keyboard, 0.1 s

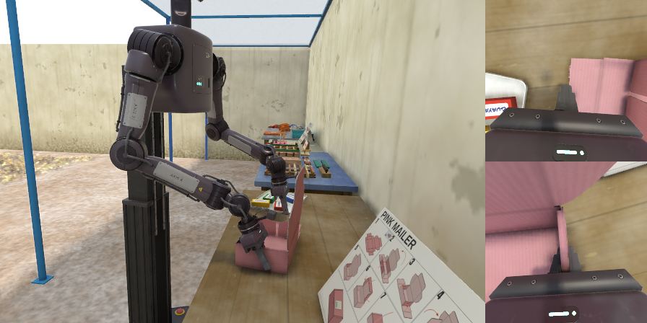R 89 496 867, 44 88 -15, -31 0 -95, 9. L 200 466 1264, 24 97 -8, -32 0 -95, 0. Base. Camera 520, 0 19 98, 100 -2 0

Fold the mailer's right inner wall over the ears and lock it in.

R> x9 L> d1 f3 w1
